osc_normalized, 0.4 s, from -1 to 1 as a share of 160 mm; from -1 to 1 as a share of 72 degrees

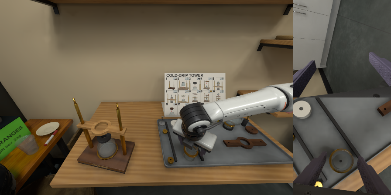R 357 -345 955, 18 -38 -91, -90 -43 0, 74. L -319 -28 602, -19 -84 -50, -20 54 -82, 128. Base. Head -24 30. Camera 152 -37 1381, 79 -36 -50, -41 -91 0

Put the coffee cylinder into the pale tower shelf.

[0.003, 0.002, -0.002, 0.000, 0.000, 0.000, 0.47, 0.000, 0.000, 0.000, 0.000, 0.000, 0.000, -1.00, 0.000, 0.000, 0.000, 0.000, 0.000]
